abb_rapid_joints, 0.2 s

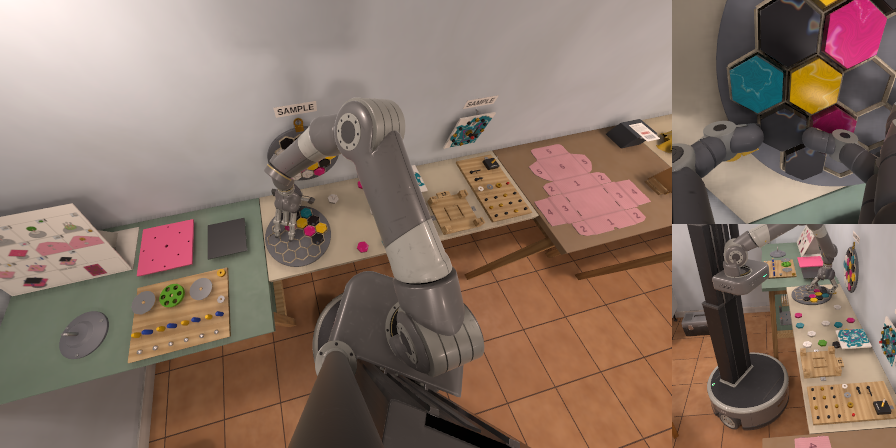R joints -37 59 27 91 -46 47 -115, 371 494 25, -5 -1 -100, -100 -4 5, 36, tips 0 -31 158, 30 110 169, 0 28 160, -30 110 168. Torso joints 829. Base. Head 19 64. Camera -2 177 877, 41 14 -90, 32 -95 0
MoveAbsJ [-37.1,58.9,27.3,90.9,-45.8,47.1,-115.2], vmax, fine, tool0;
g_MoveTo 35.7;
Set_thumb [0.0,-31.4,157.9];
Set_index [30.3,110.3,168.7];
Set_middle [0.0,27.6,160.3];
Set_ring [-30.3,110.0,167.7];
Set_torso [829.5];
Set_base [0.0,0.0,0.0];
Set_head [18.7,64.3];

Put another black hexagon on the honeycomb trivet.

MoveAbsJ [-36.8,58.0,27.5,91.7,-45.7,47.3,-115.3], vmax, fine, tool0;
g_MoveTo 40.6;
Set_thumb [0.0,-34.4,157.9];
Set_index [30.3,113.0,167.4];
Set_middle [0.0,30.6,160.3];
Set_ring [-30.3,110.1,167.6];
Set_base [0.1,0.0,0.0];
Set_head [18.6,64.2];
